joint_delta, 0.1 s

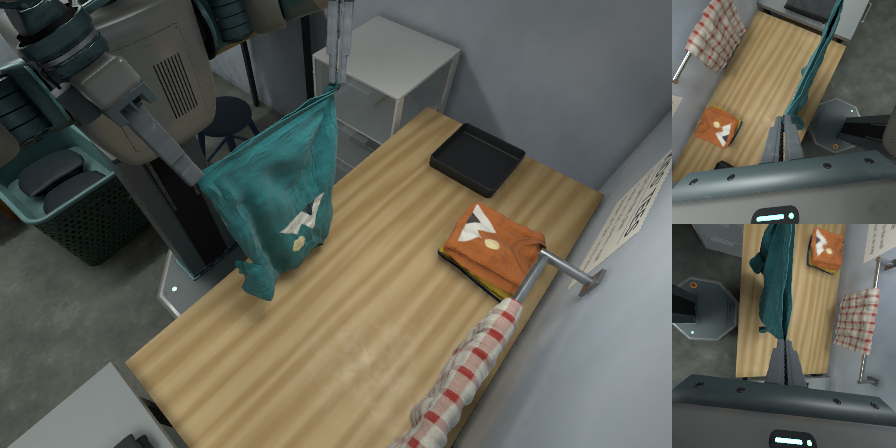R joints 114 39 -67 125 -68 96 5, 450 -114 1250, 27 20 -94, 96 -5 26, 2. L joints 105 50 -57 124 116 -99 -153, 451 184 1250, 20 -31 -93, -83 -56 0, 4. Torso joints 705. Base. Camera 822 -233 1608, -38 43 -82, 75 67 0

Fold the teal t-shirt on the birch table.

R500500499501501501501498 L490496512498502489428502 B500500500
